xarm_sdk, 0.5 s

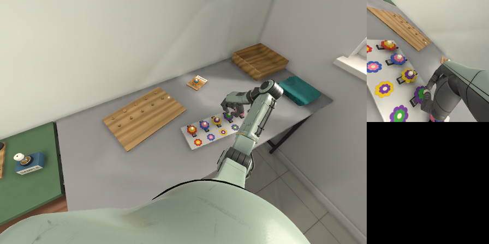R 713 29 47, 0 0 -100, 33 94 0, 1, tips 22 40 129, 25 68 131, 8 54 76, -14 51 67. Base. Head 24 54. Camera 97 30 740, 54 24 -81, 41 -91 0
arm.set_servo_cartesian([713.4, 29.2, 47.4, 180.0, -0.1, 160.7])
arm.set_gripper_position(11)
arm.move_thumb(22.4, 40.1, 129.0)
arm.move_index(24.5, 67.6, 130.9)
arm.move_middle(7.9, 53.7, 76.3)
arm.move_ring(-13.5, 51.4, 67.3)
base.move(0.0, 0.0, 0.0)
head.move(24.1, 54.1)

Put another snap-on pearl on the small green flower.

arm.set_servo_cartesian([712.9, 30.7, 38.2, 180.0, -0.1, 160.7])
arm.set_gripper_position(3)
arm.move_thumb(23.4, 47.0, 125.3)
arm.move_index(25.6, 61.9, 128.2)
arm.move_middle(7.9, 53.7, 76.2)
arm.move_ring(-13.5, 50.5, 67.8)
